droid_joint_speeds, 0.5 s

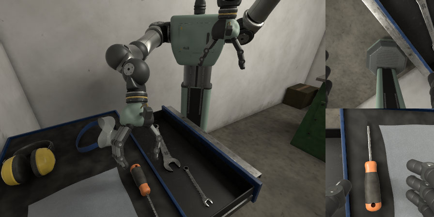R joints 76 3 -38 33 -60 -47 128, 840 -70 214, 51 16 -85, 65 -71 26, 74, tips 0 -48 145, 23 44 147, 0 44 147, -23 44 147. L joints 145 25 -121 110 -70 44 -101, 469 127 389, 0 0 -100, 0 -100 0, 126, tips 0 76 145, 23 -74 147, 0 -74 147, -23 -74 147. Torso joints 802. Camera 1137 92 540, -84 -25 -47, -27 96 -3

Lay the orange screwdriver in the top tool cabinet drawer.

[0.06, -0.11, 0.13, -0.33, 0.12, -0.02, -0.28, 0.41, 0.000, -0.017, 0.000, 0.000, 0.013, 0.000, 0.000, 0.013, 0.000, 0.000, 0.013, 0.000, -0.01, 0.00, 0.00, 0.00, 0.00, -0.01, 0.00, 0.00, 0.000, 0.000, 0.000, 0.000, 0.000, 0.000, 0.000, 0.000, 0.000, 0.000, 0.000, 0.000, 0.003]
